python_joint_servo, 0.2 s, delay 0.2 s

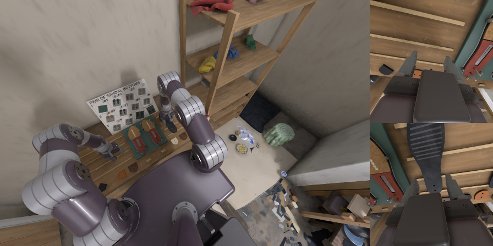R joints 4 63 14 83 3 20 -9, 487 -209 81, 0 1 -100, 3 -100 -1, 69. L joints 3 49 40 74 -2 17 0, 450 221 73, 0 0 -100, 1 -100 0, 70. Torso joints 849. Base. Camera -5 -21 910, 41 -29 -86, -56 -83 1
right.servo_j([0.076, 1.108, 0.245, 1.444, 0.049, 0.347, -0.155])
right.gripper.move(0.069)
left.servo_j([0.053, 0.850, 0.697, 1.299, -0.040, 0.296, -0.006])
left.gripper.move(0.070)
torso.move(0.849)
base.move(0.000, 0.000, 0.000)

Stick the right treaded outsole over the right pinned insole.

right.servo_j([0.073, 1.201, 0.252, 1.375, 0.042, 0.314, -0.153])
